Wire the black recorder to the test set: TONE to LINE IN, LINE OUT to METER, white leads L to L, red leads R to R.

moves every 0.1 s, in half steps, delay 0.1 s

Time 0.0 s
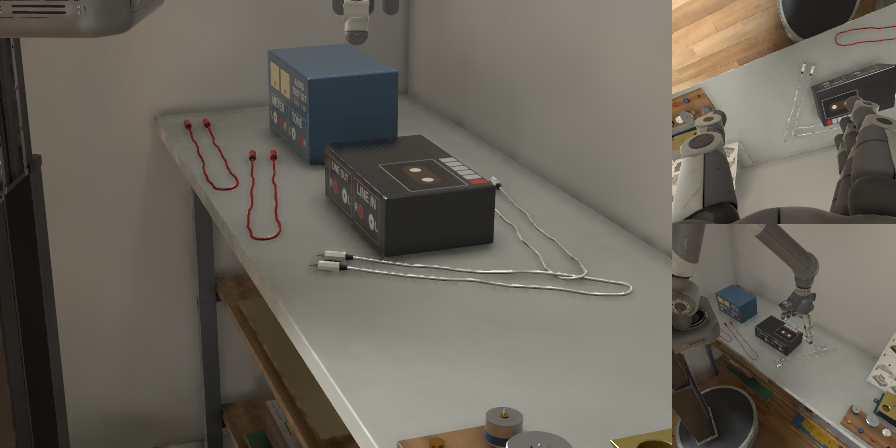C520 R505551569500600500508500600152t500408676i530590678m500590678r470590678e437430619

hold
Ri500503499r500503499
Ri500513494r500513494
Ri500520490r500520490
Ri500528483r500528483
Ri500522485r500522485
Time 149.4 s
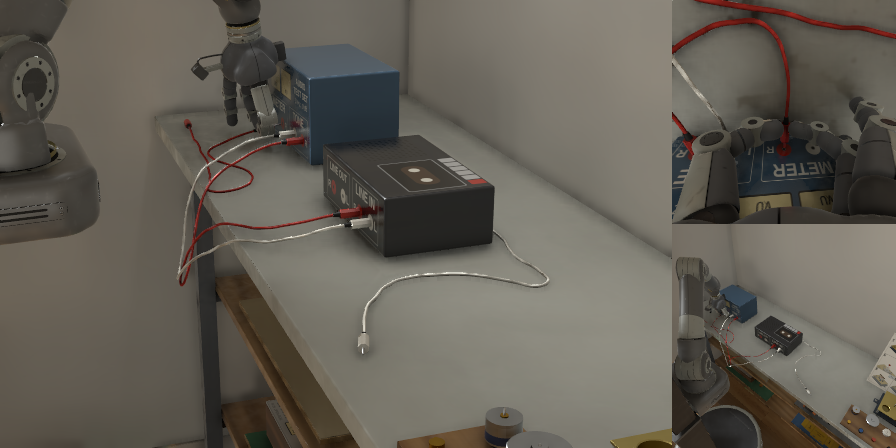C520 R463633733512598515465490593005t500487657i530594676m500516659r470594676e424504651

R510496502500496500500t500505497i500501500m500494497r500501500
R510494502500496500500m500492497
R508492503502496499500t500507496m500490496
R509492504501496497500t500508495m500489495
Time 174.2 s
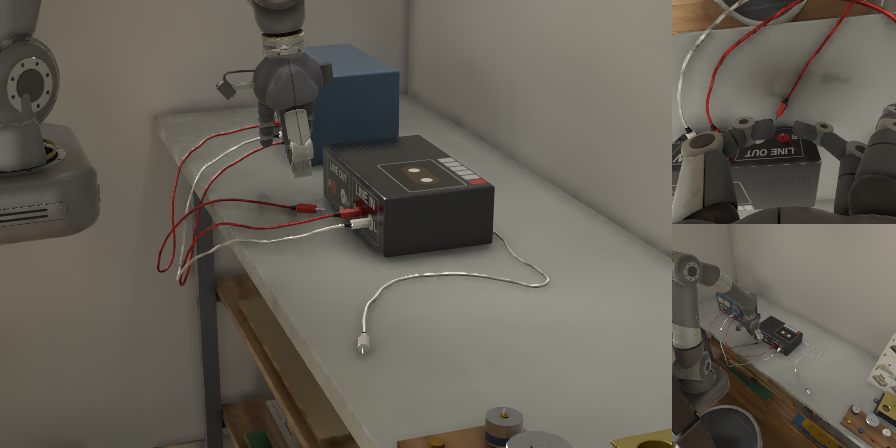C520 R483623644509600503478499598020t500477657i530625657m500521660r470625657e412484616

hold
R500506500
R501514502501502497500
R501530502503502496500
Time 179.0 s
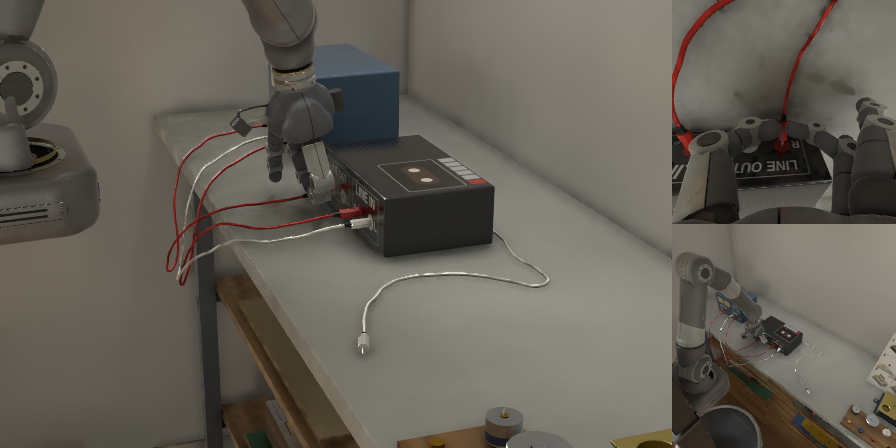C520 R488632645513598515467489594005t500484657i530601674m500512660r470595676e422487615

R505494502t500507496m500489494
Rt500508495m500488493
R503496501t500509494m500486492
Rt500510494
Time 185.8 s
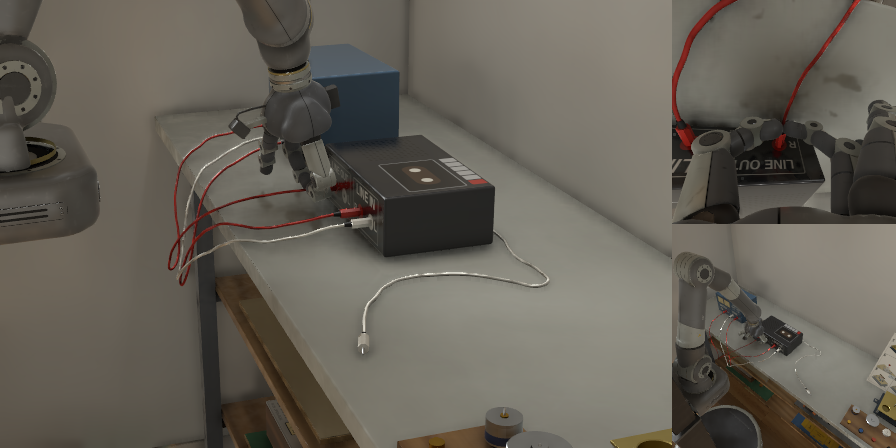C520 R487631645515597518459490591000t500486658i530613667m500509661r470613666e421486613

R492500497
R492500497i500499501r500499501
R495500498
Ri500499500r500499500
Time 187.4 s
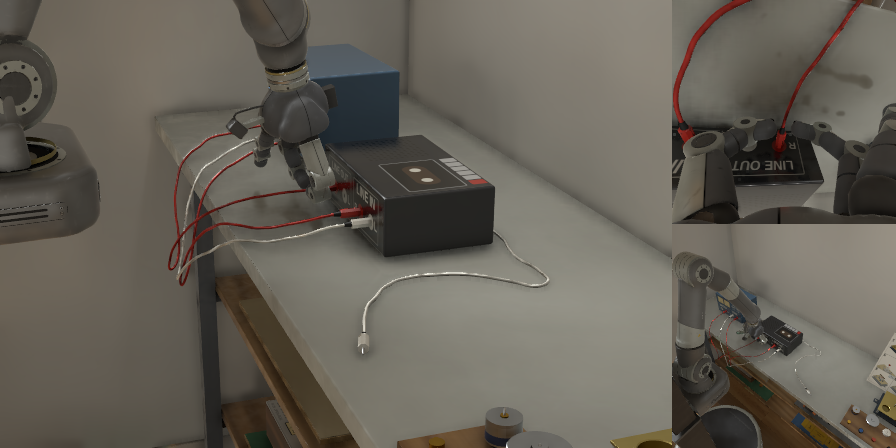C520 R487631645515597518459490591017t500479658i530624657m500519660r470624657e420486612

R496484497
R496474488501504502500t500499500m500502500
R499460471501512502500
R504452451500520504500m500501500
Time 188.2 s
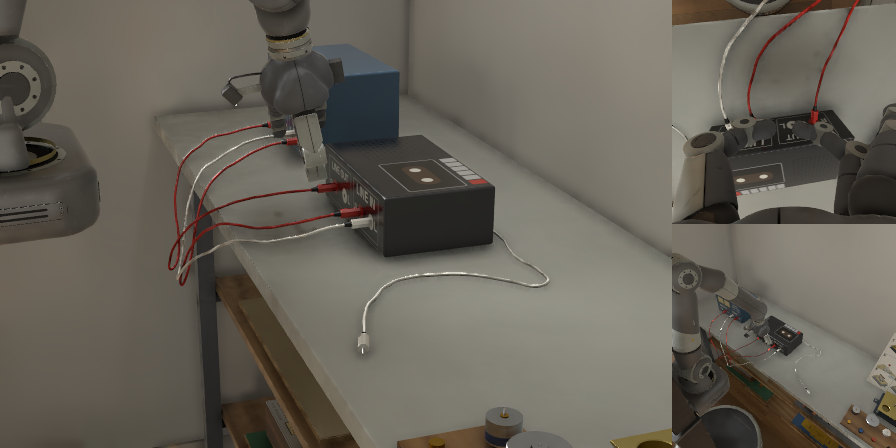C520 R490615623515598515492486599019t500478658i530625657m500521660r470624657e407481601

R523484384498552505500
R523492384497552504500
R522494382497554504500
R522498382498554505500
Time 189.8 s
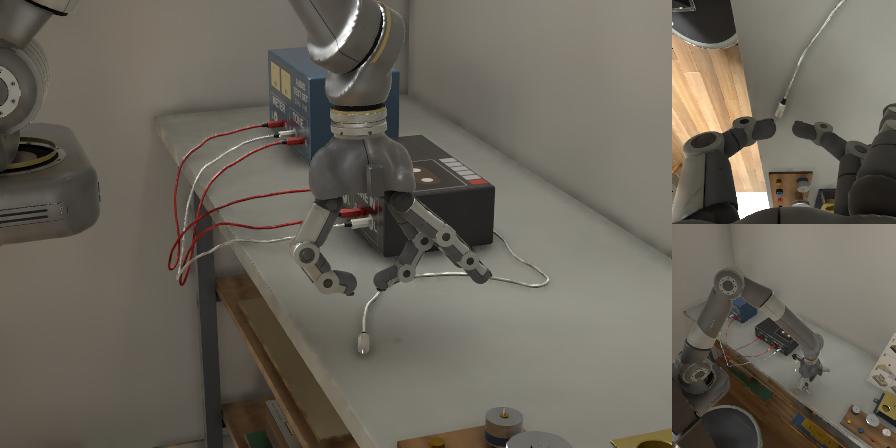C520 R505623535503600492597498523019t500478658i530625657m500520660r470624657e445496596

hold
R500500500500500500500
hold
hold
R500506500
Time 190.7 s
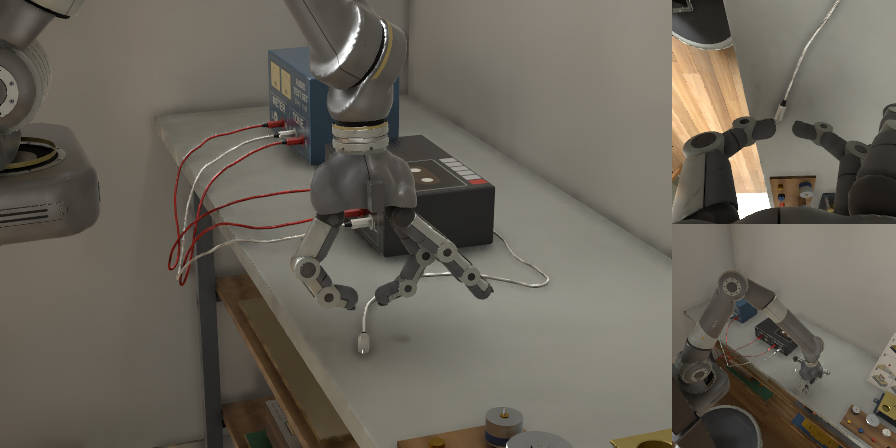C520 R505631535503600492597499523019t500478658i530625657m500520660r470624657e449499595

R499546503498502501500
R501538502
R500530500499500498500t500505500m500496500
R497518499m500495500
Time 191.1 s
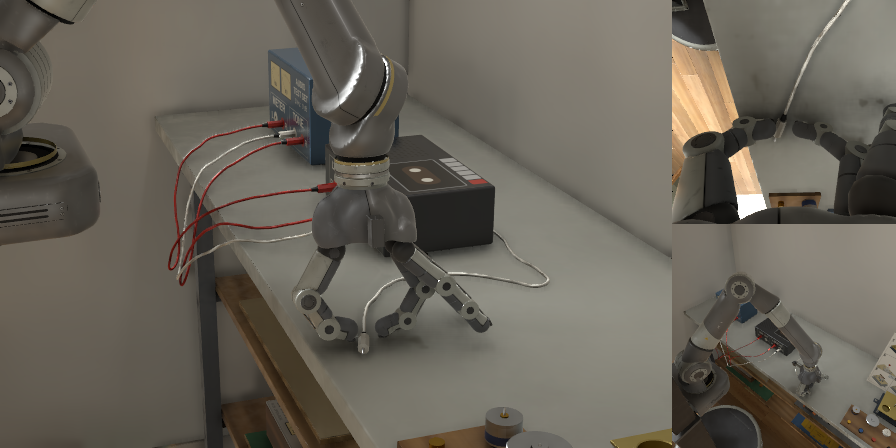C520 R506638535503600491597499522018t500478658i530625657m500520660r470624657e453502594

R498508501t500505500m500495500
R501504502t500503500m500495500
Rt500503500m500495500
Rt500501499i500498502m500496498r500498502
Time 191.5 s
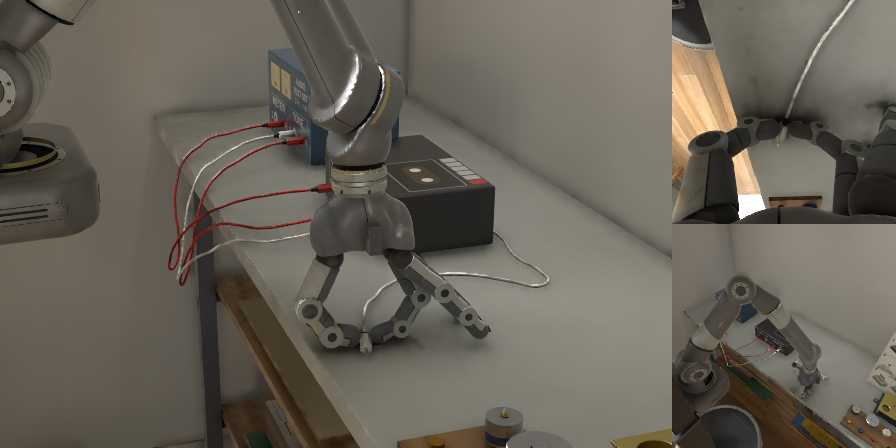C520 R505639535504600491597498522008t500483657i530625657m500515660r470624657e454503594

Rt500504497i500493506m500491495r500494505
Rt500507495m500486491r500493506
Ri500492506m500487492r500492506
Rt500508496i500492506m500486493r500492506
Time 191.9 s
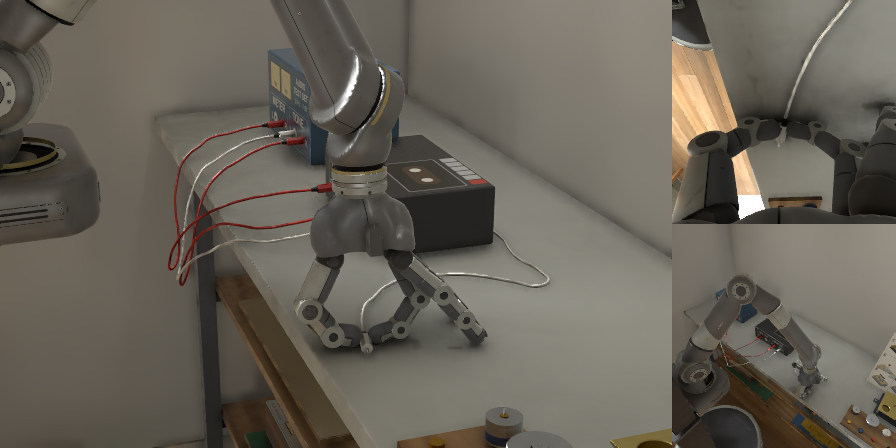C520 R506639535504600491597498522006t500484656i530621660m500513658r470618663e454503594

R500500500r500492506
R498496501t500508496i500492506r500492505
R494488505499496503500t500509496m500486493r500492505
R490478514501488502500i500492506r500492505
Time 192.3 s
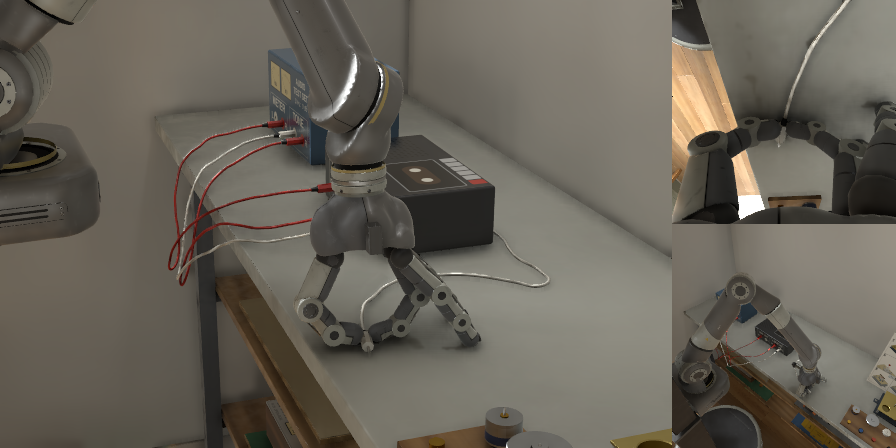C520 R505637536504600492597498525005t500484657i530614665m500512659r470607669e452502594

R481468537502476499500i500492505r500492505
R470460559502464499500i500492505r500492505
R459458578503450496500i500492505m500485492r500492504
R453462592504440498500i500492505
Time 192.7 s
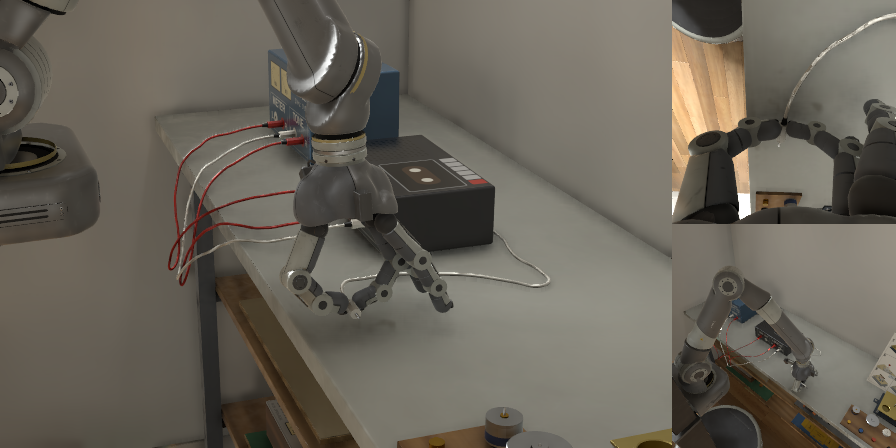C520 R499630548508600495587495549005t500484657i530606670m500513659r470599674e438492595

R451470600504436498500i500492505
R453476604506436499500i500492504r500497501
R459484607506436499500
R467488610506438499500
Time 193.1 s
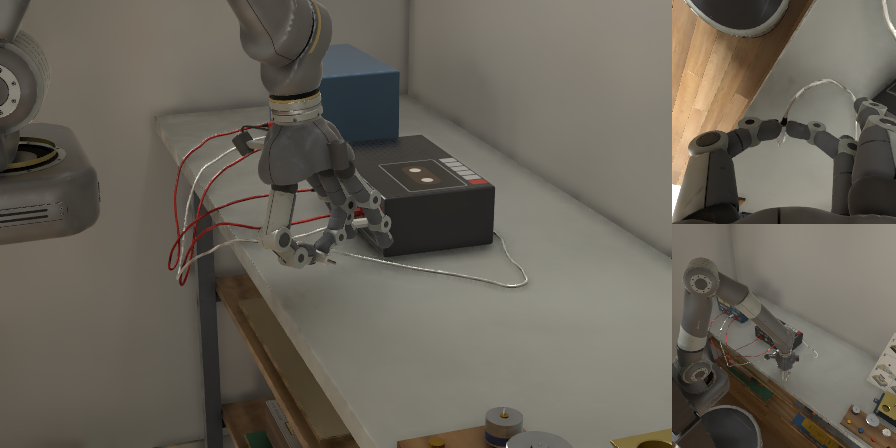C520 R488624574511599503548492587005t500484657i530596676m500512659r470594676e419484595

R478492613505440502500i500498501
R486494616505442502500
R490498616504446500500
R493500616505450497500
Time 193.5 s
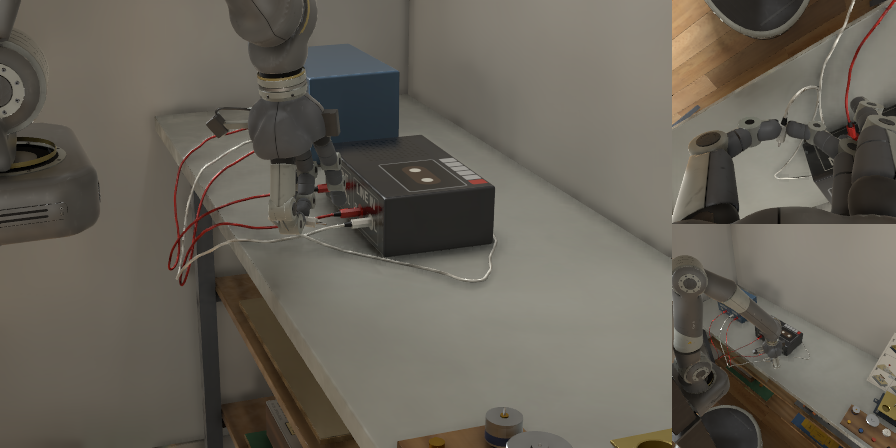C520 R485623596509599509512490599005t500484657i530595676m500512659r470594676e412482597

R496504617507452496500
R494510614507454496500
R493518603508458494500
R493524590508464494500
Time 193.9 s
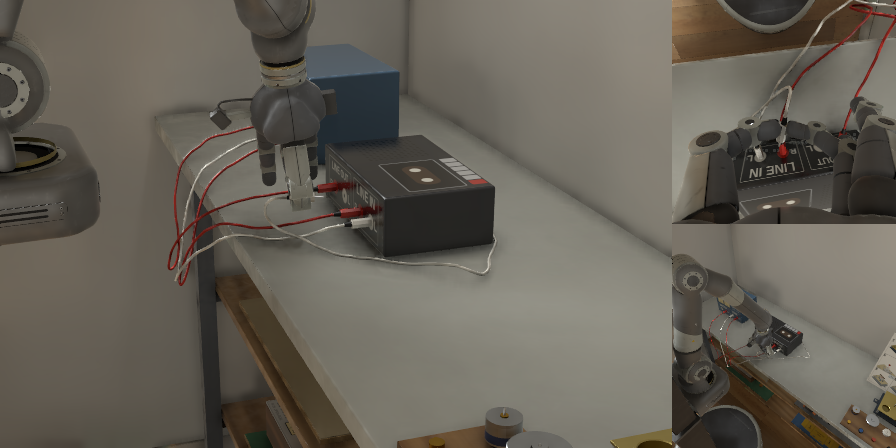C520 R483626623508598517473486595005t500484657i530595676m500512659r470594676e413483601

R494528566507472496500
R496526545507480496500e527508517
R499518523505490497500e517506511
R498508510504496498500e509504504
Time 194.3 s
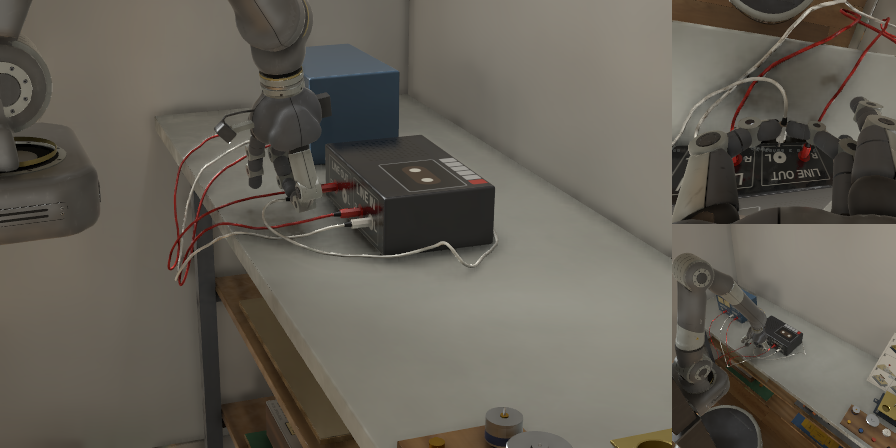C520 R482631632507598521460484590005t500484657i530595676m500512659r470594676e419484605

hold
hold
R500500500
hold
hold
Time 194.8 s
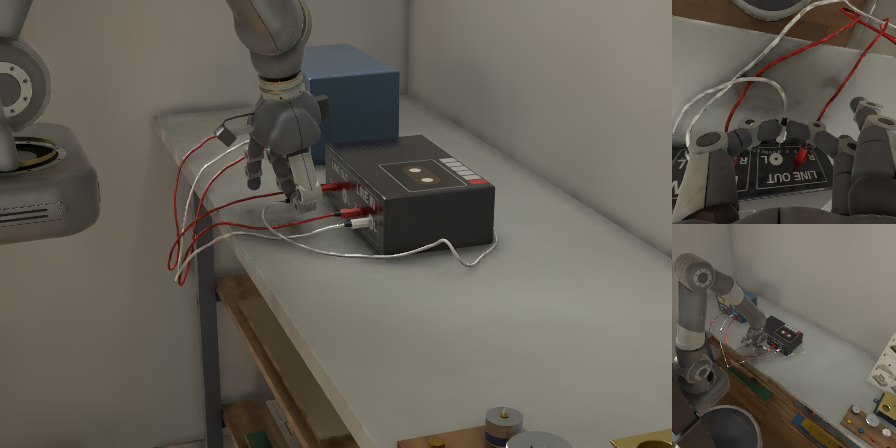C520 R482631632508597522460483590005t500484657i530595676m500512659r470594676e419484605

R508502503501498502500
R516504505499498503500
R525506509
R531506511499498503500
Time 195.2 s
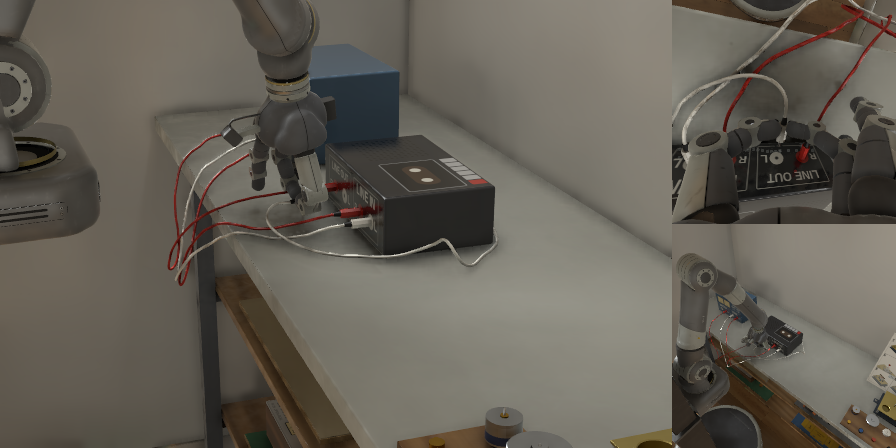C520 R485632633506597521459483590005t500484657i530595676m500512659r470594676e422486606

R530504509
R524500508
R516498505
R511500503
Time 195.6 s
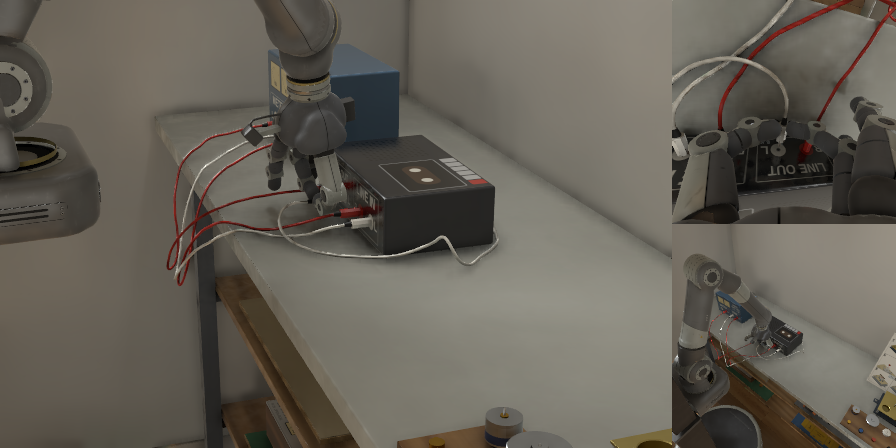C520 R490632635505598521459483589005t500484657i530595676m500512659r470594676e427487608

R511500503
R511498503501500497500
R508498503
R508498503503498496500
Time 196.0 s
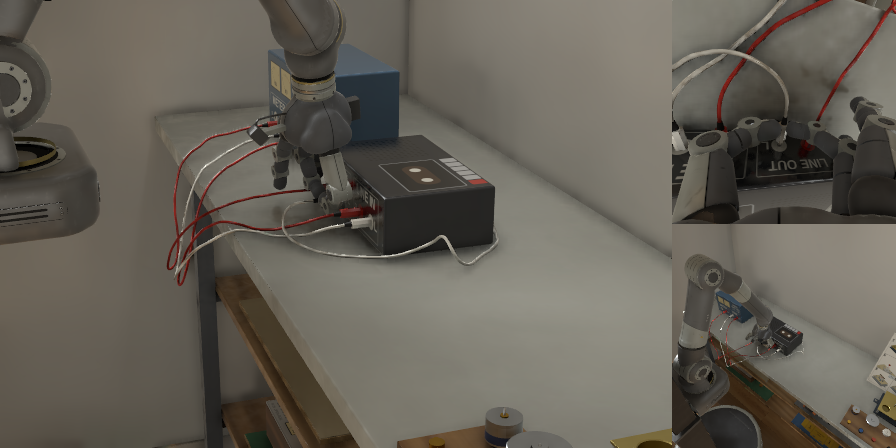C520 R492632635506597522459483589005t500484657i530595676m500512659r470594676e427488608

R508498503
R505500502501500497500
hold
hold
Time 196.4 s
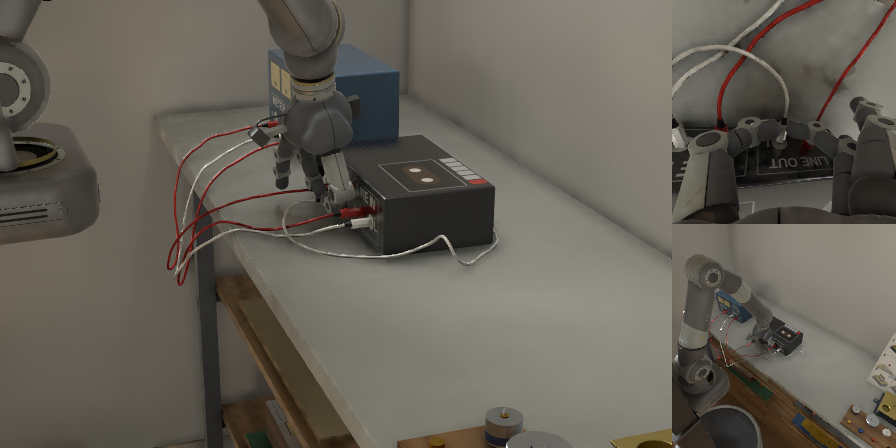C520 R493632636508597523458483589005t500484657i530595676m500512659r470594676e427488607

R506500503500502500500
R506498503498504501500
R508498503498504501500
R508500503500502500500
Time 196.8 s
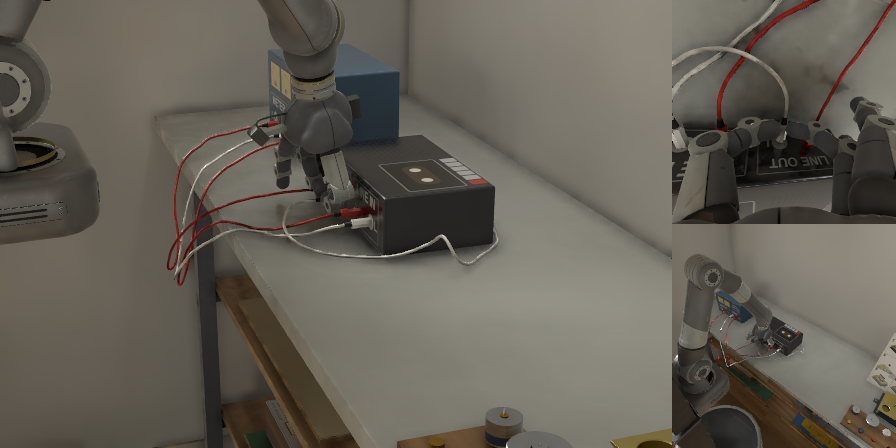C520 R493632636507597522460483590005t500484657i530595676m500512659r470595676e427488608

hold
hold
hold
hold
hold
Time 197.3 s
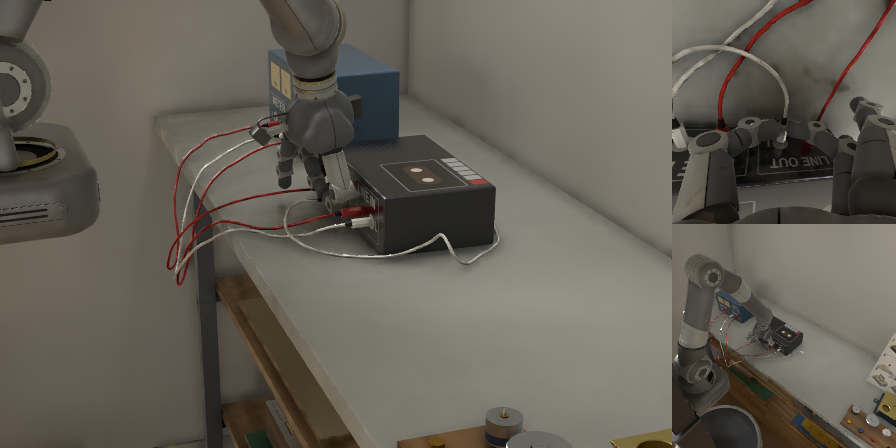C520 R493632636507597522460483590005t500484657i530595676m500512659r470595676e428488608

hold
hold
R500500500t500507497m500489494
Rt500502499m500496498
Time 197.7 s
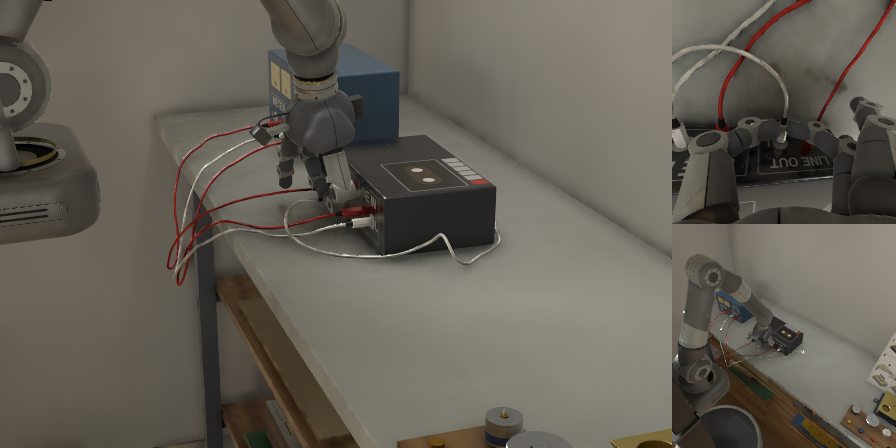C520 R494632636508597522460483590005t500484657i530595676m500512659r470595676e428488608

R497500499t500499500m500501500
Rt500498500m500502500
Rt500497500m500503500
hold
R497500499t500498500
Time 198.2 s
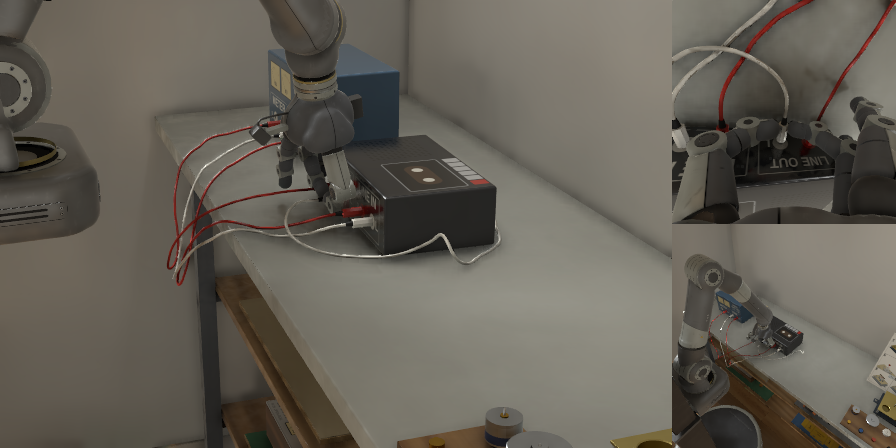C520 R493632636508597522460483590011t500481657i530595676m500516660r470595676e427488608

R492500497501502497500
R487500496503502494500i500513493m500501500r500514493
R482500496503502494500t500505500i500530480m500496500r500530481
R486500494502502495500t500505501m500495500
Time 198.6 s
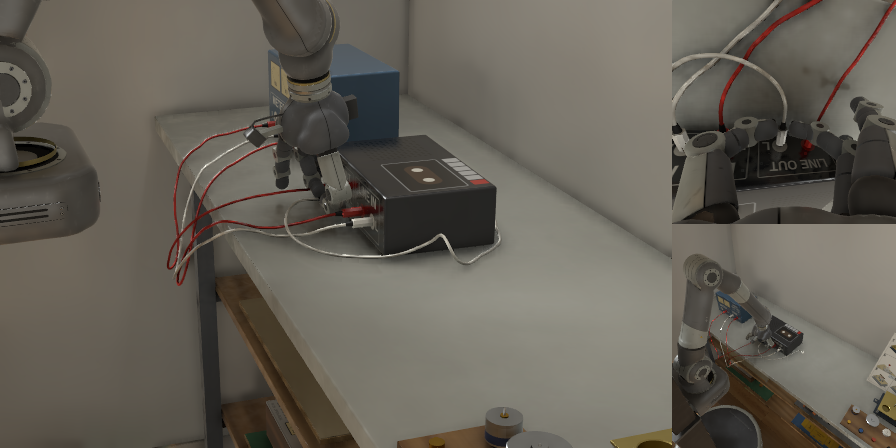C520 R491632635511597523460483590013t500480657i530601673m500517660r470602673e425486606

R491500496
R495500498502500499500t500504500i500506495m500495500
Rt500504500m500495500
R500500500t500504500m500495500
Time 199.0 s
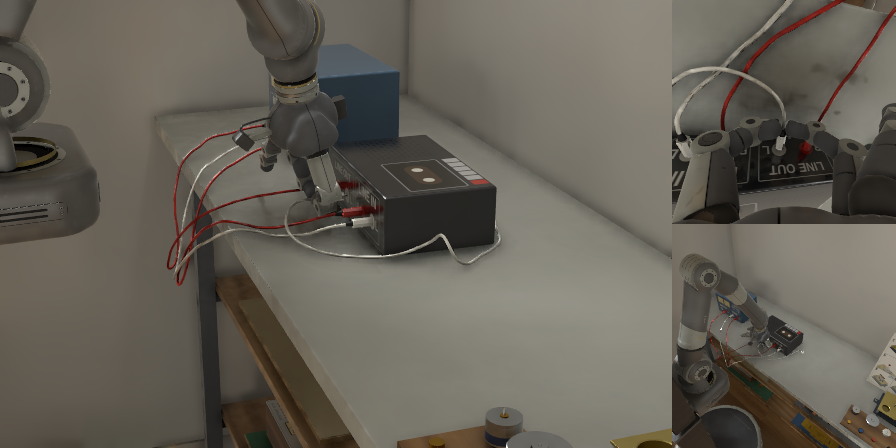C520 R489632635513596524461482590001t500486658i530625657m500510660r470624658e423486605

Rt500500499m500499499
Rt500503498i500497502m500494497r500499501
Rt500506496i500493506m500489494r500495504
Rt500509495i500493506m500486492r500492507
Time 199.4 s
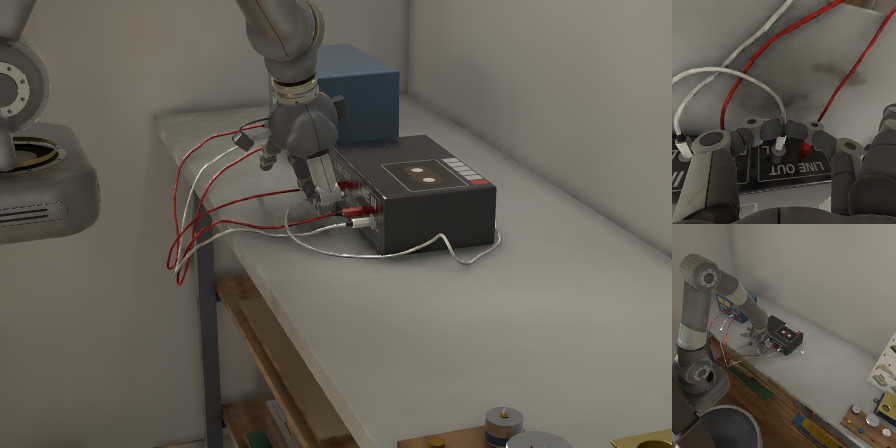C520 R489632635513596524461482590000t500486658i530623658m500510660r470624658e424486605

Ri500492506r500493506
Ri500492506m500487492r500492506
R501498502i500492506r500491506
R504496503i500492505r500493505
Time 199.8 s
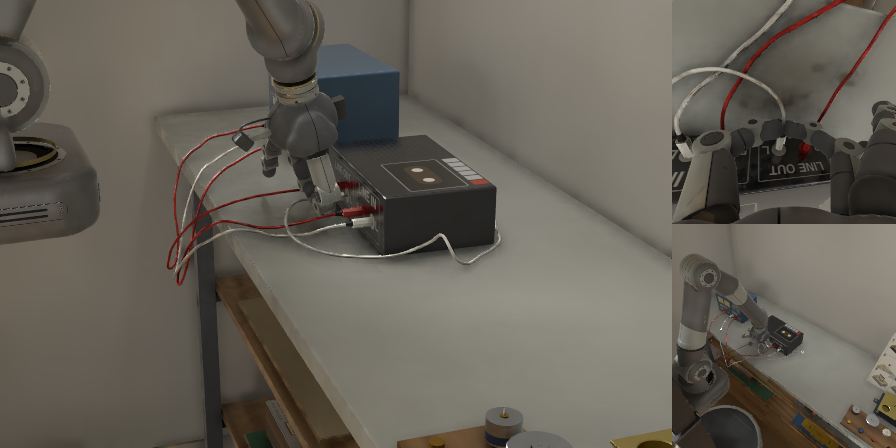C520 R489632635513596524461482590000t500487658i530614666m500508660r470614666e423486605

R506496503502500499500t500508495i500492505r500492505
R511498503505500502500t500509495i500492505m500486492r500492505
R512500501511500503500i500492505
R512500501515500503500i500492504r500495503
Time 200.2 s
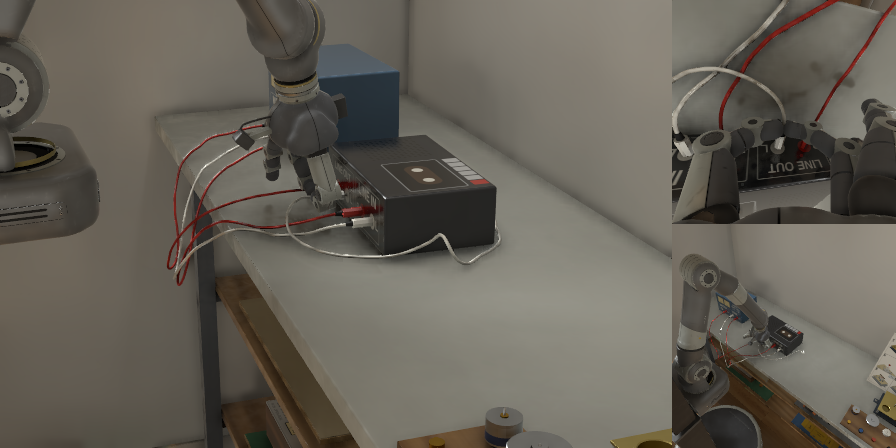C520 R490631635512596527461479590000t500487658i530604672m500508660r470605672e425486604

R510500502516500505500r500496502
R511500503513500504500
R513500502503500501500i500496501
R513498502492500497500r500498501
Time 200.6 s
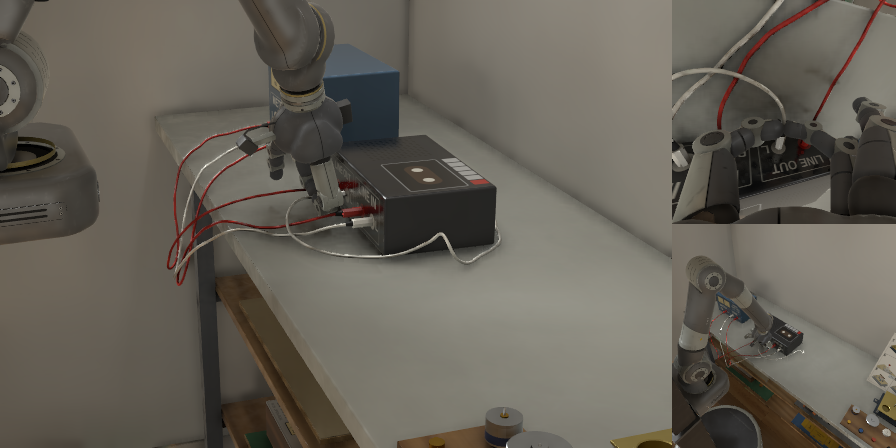C520 R490631635509593536462470587000t500487658i530597675m500509660r470600674e427487601

R513498504486500494500
R514500506483500493500
R513500504487500496500
R511498503492500497500
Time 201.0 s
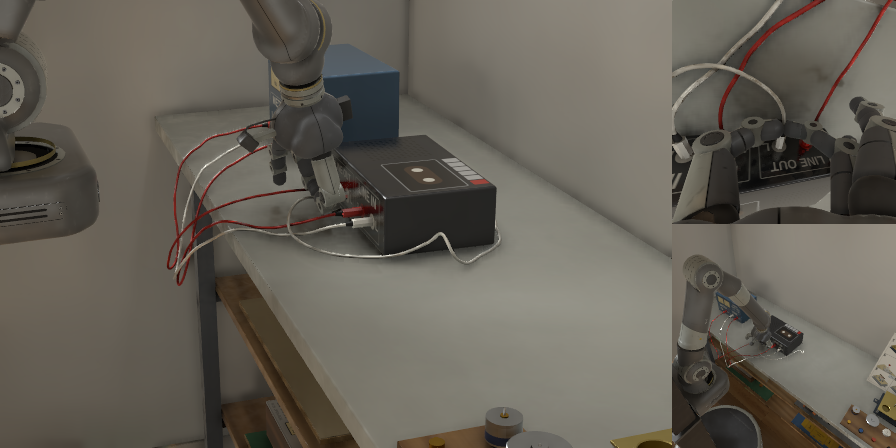C520 R491631636512596526462481590000t500487658i530594676m500508660r470599675e425486605

hold
R508498503
R503498501
R499498498
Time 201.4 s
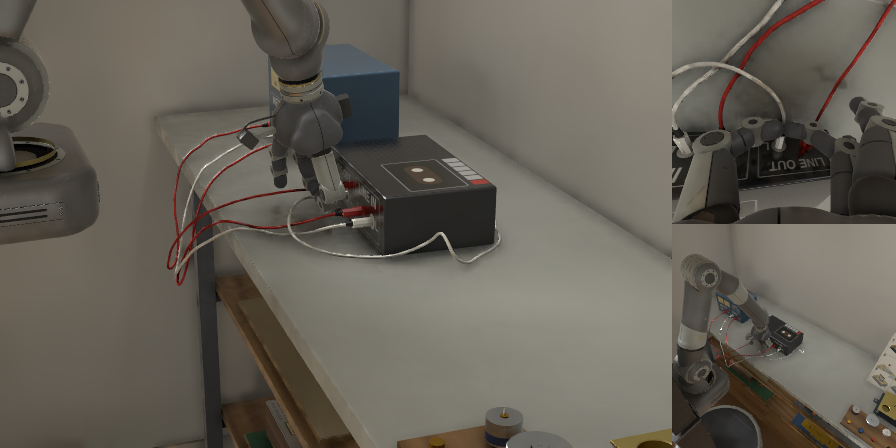C520 R491631636513596525462482591000t500487658i530594676m500508660r470598675e424486605

R497500499
R495500498
Rr500499500
Rt500508496m500488493
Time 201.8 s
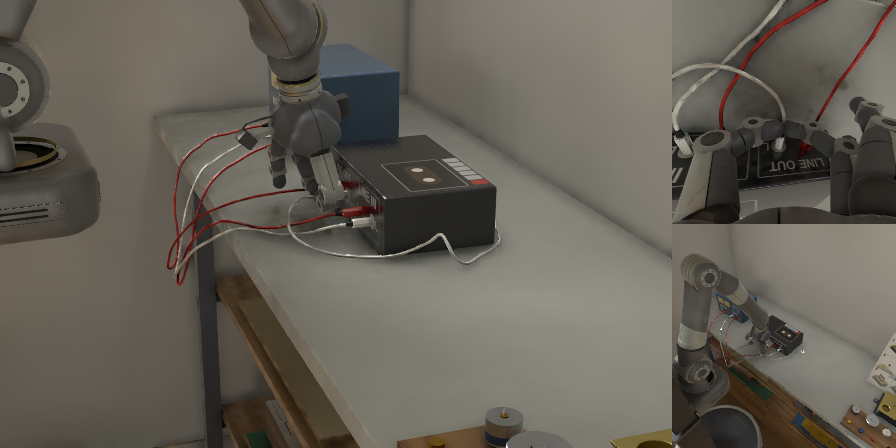C520 R490631635513596524461482591000t500488658i530594676m500508660r470597675e424486605

Rt500505497i500503499m500492495
Rt500503499i500508497m500495498r500505497
Ri500510496r500508496
R500500500t500500499i500512493m500499498r500512493
R503500501t500496499i500516490m500506499r500516490
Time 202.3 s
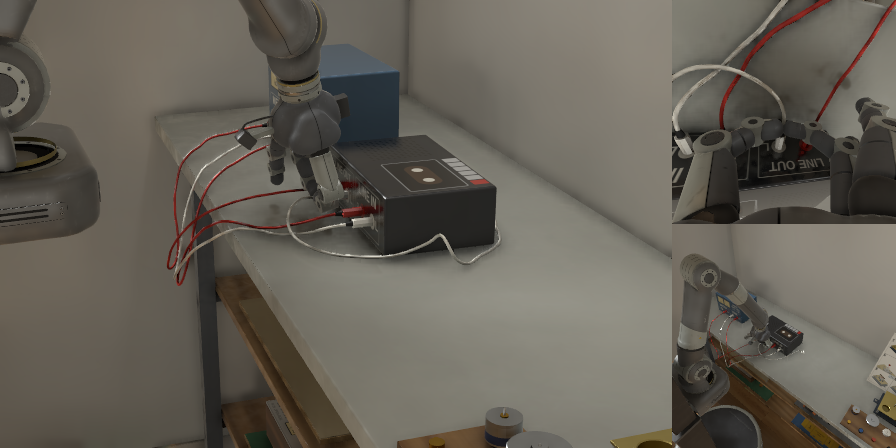C520 R491631635513596524461482591000t500487659i530604672m500508661r470605671e424486605

Rt500492500i500516489m500510499r500516489
Rt500492500i500514490m500510500r500515489
Ri500510492m500507500
Rt500498500m500503501r500505495
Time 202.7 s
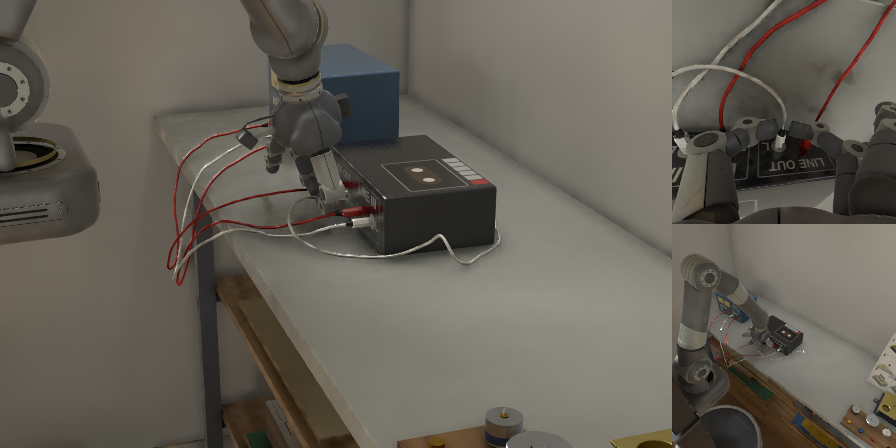C520 R491631636513596524461482591016t500479658i530621660m500519660r470623659e424486605

Rr500502498
R499498498
R497494499m500499500
R497482499500502500500
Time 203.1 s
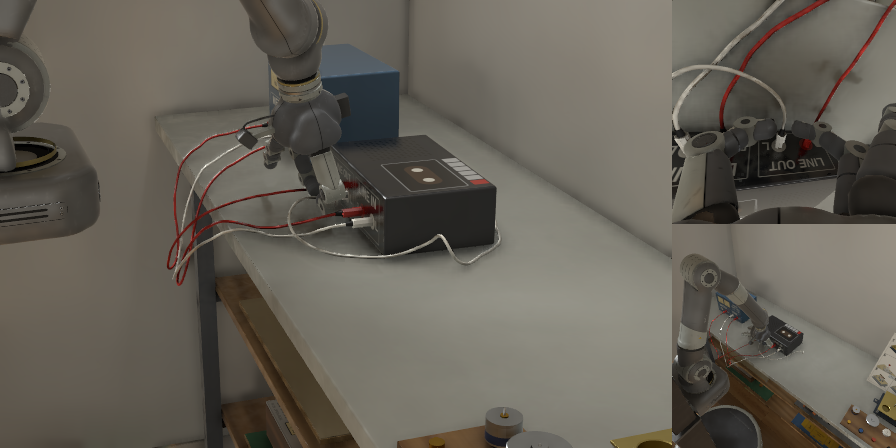C520 R490630635513596524461482591017t500479658i530624657m500519661r470625657e423486605

R496470500500506500500t500496500m500503500
R498450505497522499500t500488501m500511500
R508436511497538499500t500489500
R519442515497546499500
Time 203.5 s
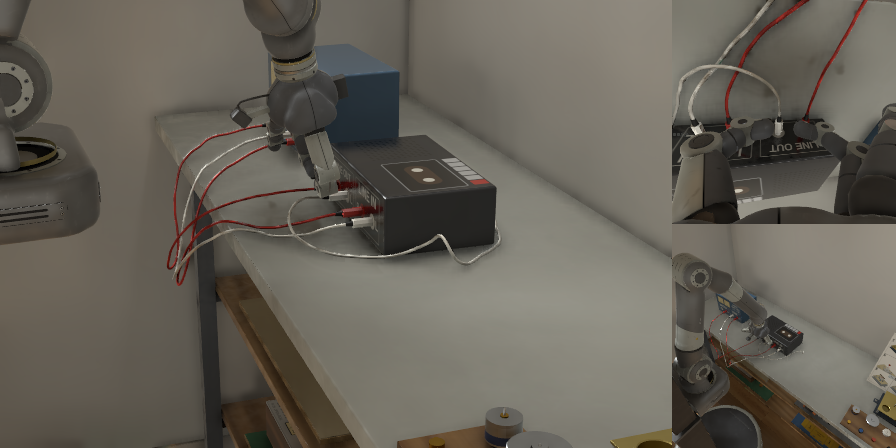C520 R491619637518596520481483597035t500470658i530624657m500528661r470625657e413483604

R526456516498548501500
R532462517496548502500
R537468519496552502500
R546476523496556502500
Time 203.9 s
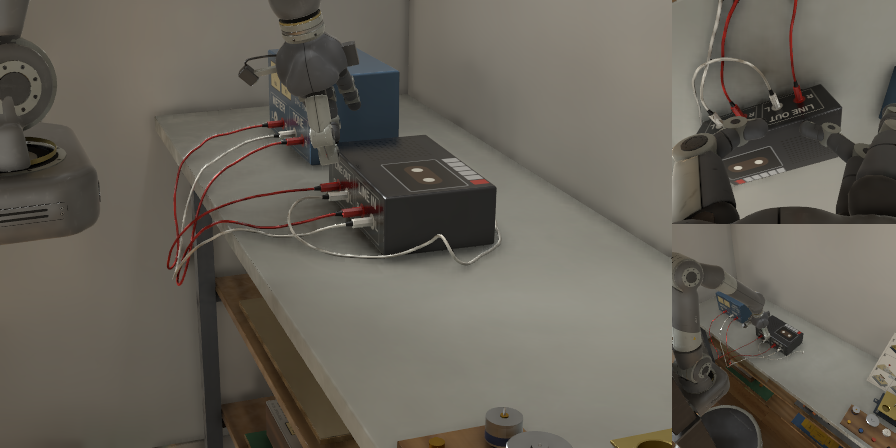C520 R498612640523597511514485598039t500468658i530624657m500530661r470625657e410482606

R554482526496558500500
R561488527496564500500
R576492533495576503500
R590494539496586505500
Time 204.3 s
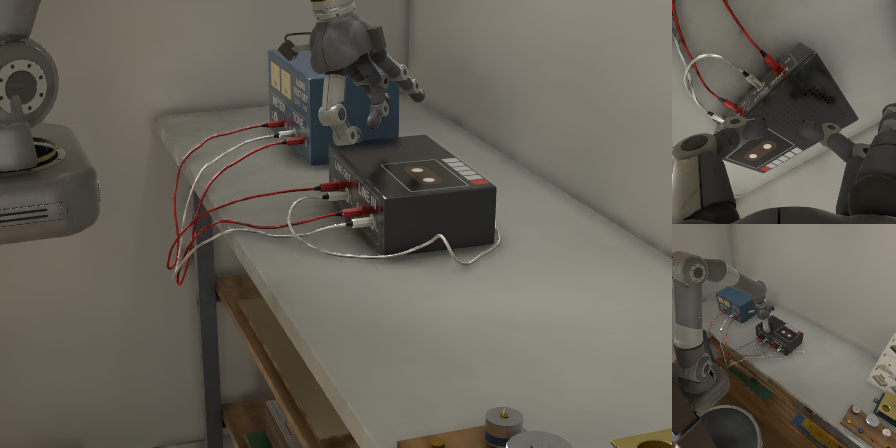C520 R512608646522597496561489579039t500467658i530624657m500530661r470625657e420487618

R593500540496586505500
R591502536497584504500
R585502533499578503500
R578504529499572503500
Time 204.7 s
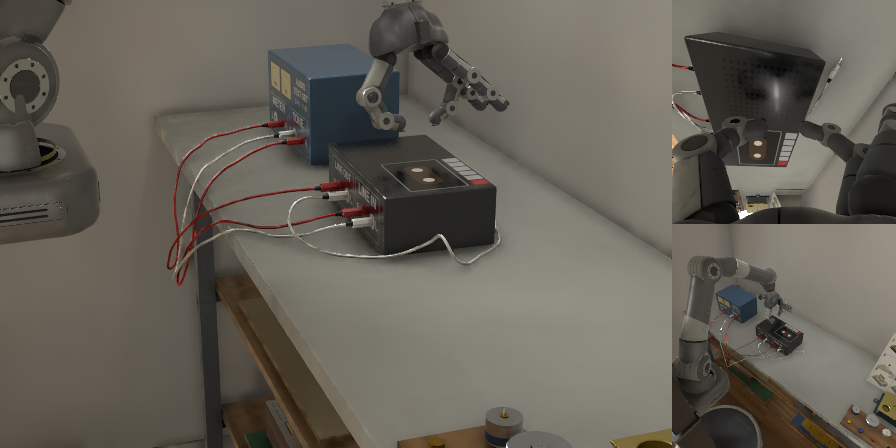C520 R533609654509598481598495519039t500467658i530624657m500530661r470625657e438503637

R571508528499570503500
R564516528501568502500
R558524524501564502500
R545534522500564504500
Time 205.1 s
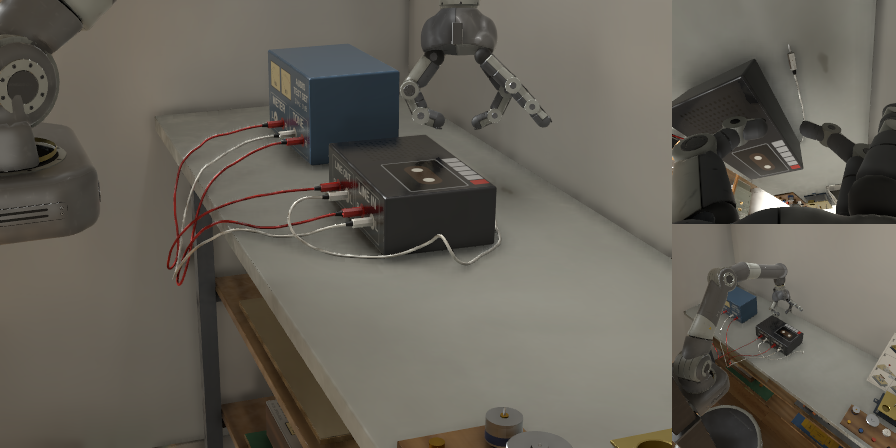C520 R545612659497598479596497473039t500467658i530624657m500530661r470625657e455524646

R530552518498566505500
R514564513497558504500
R498556505497542504500
R489538501499526503500
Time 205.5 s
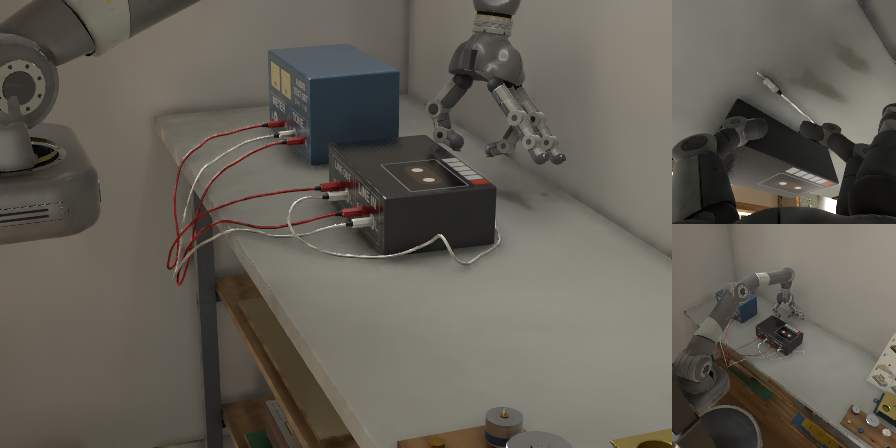C520 R548625662483597481575500434039t500467658i530624657m500530661r470625657e466543646

R493522499501512502500
R496510500
R497502499500500500500
hold
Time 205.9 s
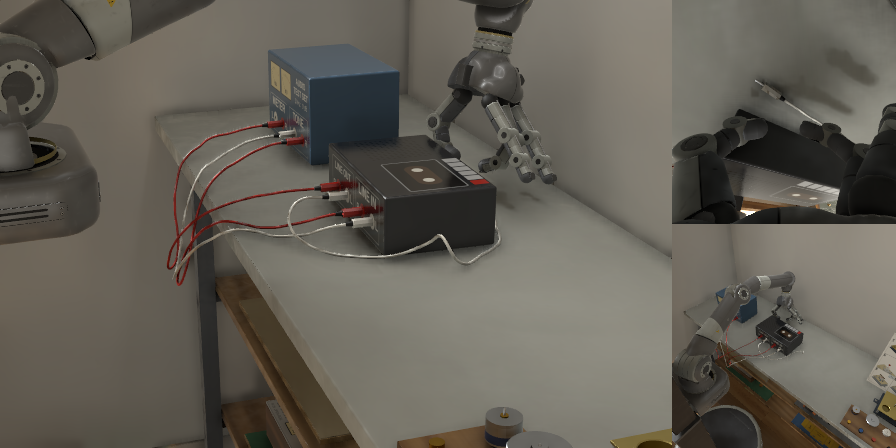C520 R547627662482597481572500431039t500467658i530624657m500530661r470625657e467544647

hold
hold
R502500504504500495500
R503504510512500489500
R501506515521498480500e460438510
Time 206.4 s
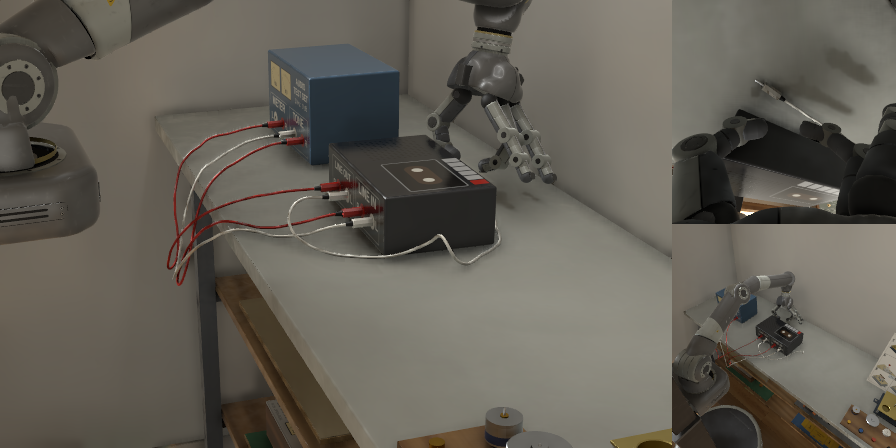C520 R548628663486598485572500431039t500467658i530624657m500530661r470625657e465540647

R502510521529498474500e442430519
R503516519526498473500e450438512
R504526512520500478500e472456499
R502534508513500486500
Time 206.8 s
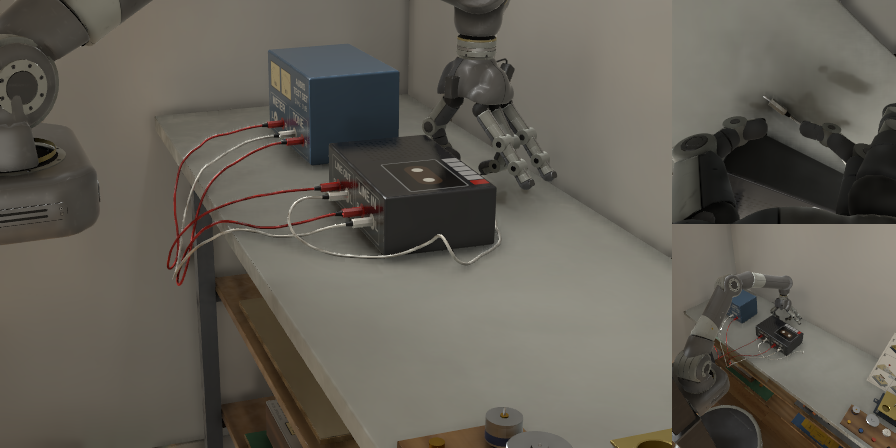C520 R548631668502600502574500432039t500467658i530624657m500530661r470625657e456528649

R502534504506500495500
R499526503t500508500m500494500
R499516498
R499508498
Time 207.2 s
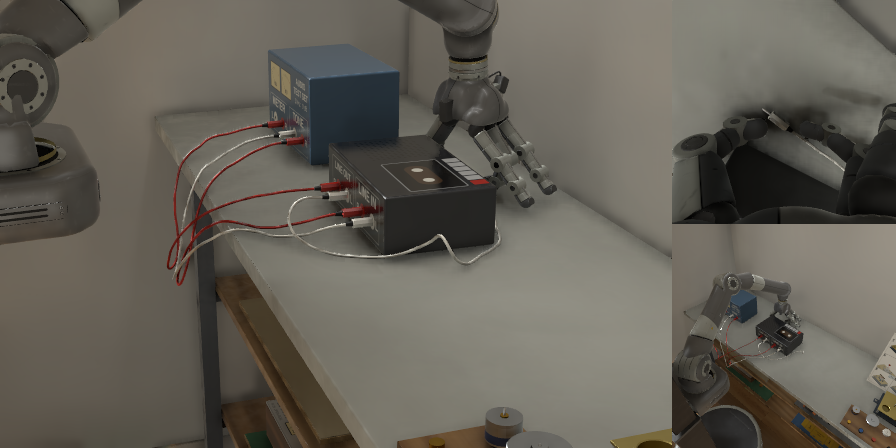C520 R549637668505600506574500432034t500470658i530624657m500528661r470625657e456528649

Rm500494500
Rm500494500
Rt500502500
Rt500503500m500494500
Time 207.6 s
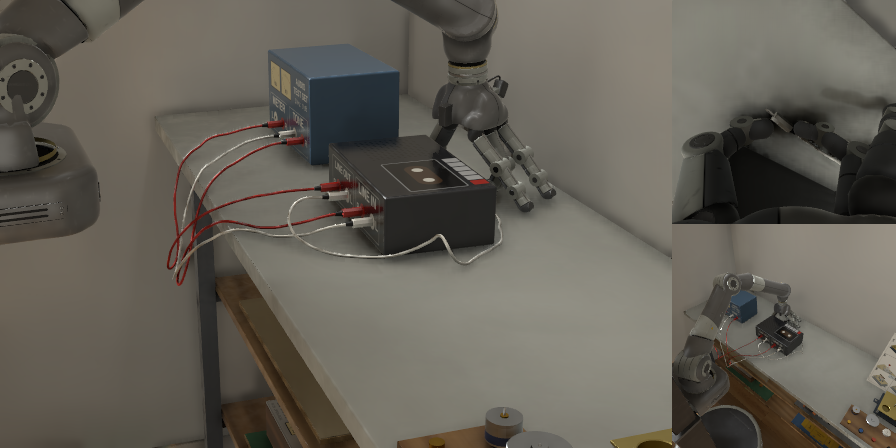C520 R549638668505600506573500432022t500475658i530624657m500521661r470625657e456528649

Rt500504500m500494500
Rt500504499m500494499
Rt500505499m500499499
Rt500501499
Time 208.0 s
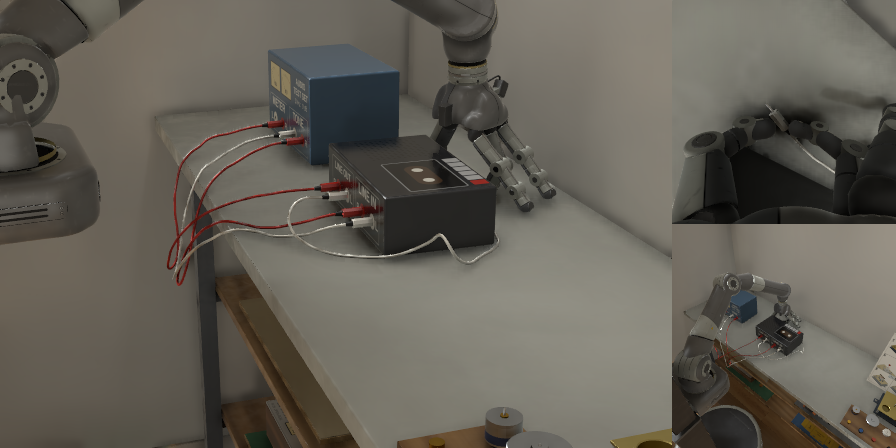C520 R549638668505600506573500432013t500478658i530624657m500515660r470625657e456528649

Rt500501499i500499501m500496498r500498502
Rt500501498i500493506m500494497r500493506
Rm500494498
Rt500503499i500492506r500492506
